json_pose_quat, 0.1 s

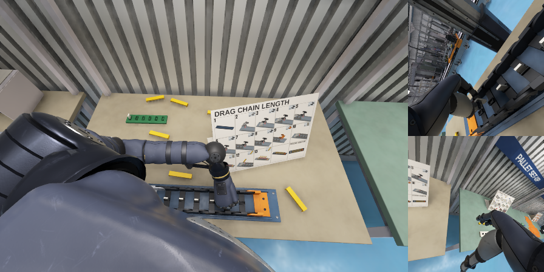R 441 -440 422, 0 0 -100, 100 0 0, 96, tips 15 -12 123, 21 106 124, 4 106 125, -13 107 122, -28 104 102. L 262 30 67, 20 -36 -91, 87 49 0, 0, tips 15 -40 124, 17 -55 125, 7 -45 63, -10 -43 55, -22 -42 51. Base. Camera 107 37 752, 43 28 -86, 55 -84 0
{"right": {"position": [0.441, -0.440, 0.422], "rotation": [0.000, -0.707, -0.707, 0.000], "gripper": 0.096, "thumb": [0.015, -0.012, 0.123], "index": [0.021, 0.106, 0.124], "middle": [0.004, 0.106, 0.125], "ring": [-0.013, 0.107, 0.122], "little": [-0.028, 0.104, 0.102]}, "left": {"position": [0.262, 0.030, 0.067], "rotation": [0.179, 0.494, 0.844, -0.106], "gripper": 0.000, "thumb": [0.015, -0.040, 0.124], "index": [0.017, -0.055, 0.125], "middle": [0.007, -0.045, 0.063], "ring": [-0.010, -0.043, 0.055], "little": [-0.022, -0.042, 0.051]}, "base": [0.000, 0.000, 0.000]}

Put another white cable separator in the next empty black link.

{"left": {"position": [0.264, 0.031, 0.067], "rotation": [0.161, 0.482, 0.852, -0.123], "thumb": [0.016, -0.051, 0.120], "index": [0.018, -0.044, 0.121], "ring": [-0.010, -0.044, 0.055], "little": [-0.021, -0.041, 0.051]}}
